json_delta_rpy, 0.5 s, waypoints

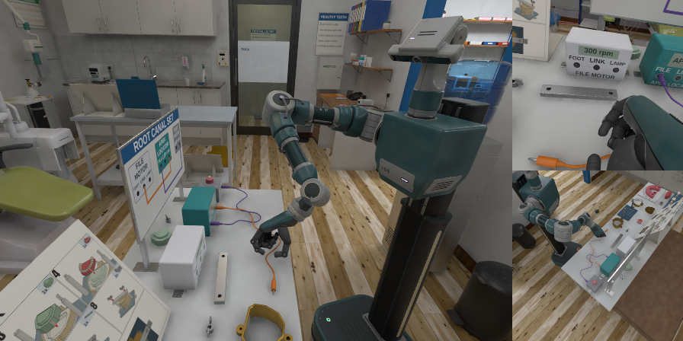R 512 48 893, 23 40 -89, 84 -55 -3, 14, tips 17 27 106, 17 67 108, 6 43 74, -10 40 66, -21 39 60. Base. Camera 716 559 1424, -27 -86 -43, -96 29 2

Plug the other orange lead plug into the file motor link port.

{"arm": {"position": {"x": -9.4, "y": 48.9, "z": -12.7}, "rotation": {"roll": -0.4, "pitch": -1.7, "yaw": 12.6}, "thumb": {"thumb_x": 0.0, "thumb_y": 0.3, "thumb_z": 0.5}, "index": {"index_x": -0.3, "index_y": 0.4, "index_z": 0.1}, "middle": {"middle_x": 0.4, "middle_y": -0.1, "middle_z": 0.1}, "ring": {"ring_x": -0.1, "ring_y": 0.4, "ring_z": -0.8}, "little": {"little_x": 0.4, "little_y": 0.1, "little_z": 0.2}}, "base": {"forward": 0.2, "left": 0.0, "turn_left": 0.0}}
